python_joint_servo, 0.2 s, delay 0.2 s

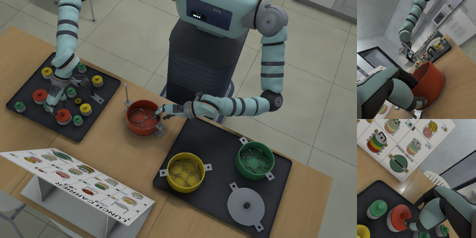R joints 94 71 -87 78 -125 56 -142, 695 -352 73, 0 1 -100, 98 -20 0, 17, tips 13 19 104, 13 60 105, 5 37 62. L joints 49 34 -33 105 79 -54 -1, 539 -9 43, 17 -43 -89, -39 80 -46, 18, tips 13 -24 105, 18 -55 105, 3 -55 105. Torso joints 136. Base. Camera 1118 222 1125, -48 -13 -87, -40 91 8
right.servo_j([1.634, 1.232, -1.513, 1.363, -2.189, 0.980, -2.473])
right.gripper.move(0.017)
right.move_thumb(0.013, 0.019, 0.104)
right.move_index(0.013, 0.060, 0.105)
right.move_middle(0.005, 0.037, 0.062)
left.servo_j([0.853, 0.589, -0.582, 1.826, 1.373, -0.937, -0.024])
left.gripper.move(0.018)
left.move_thumb(0.013, -0.024, 0.105)
left.move_index(0.018, -0.055, 0.105)
left.move_middle(0.003, -0.055, 0.105)
torso.move(0.136)
base.move(0.000, 0.000, 0.000)

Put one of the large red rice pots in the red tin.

right.servo_j([1.596, 1.203, -1.520, 1.347, -2.222, 0.944, -2.437])
right.gripper.move(0.007)
right.move_thumb(0.013, 0.026, 0.104)
right.move_index(0.013, 0.053, 0.105)
left.servo_j([1.005, 0.665, -0.544, 1.922, 1.450, -1.069, 0.205])
left.move_thumb(0.013, -0.024, 0.104)
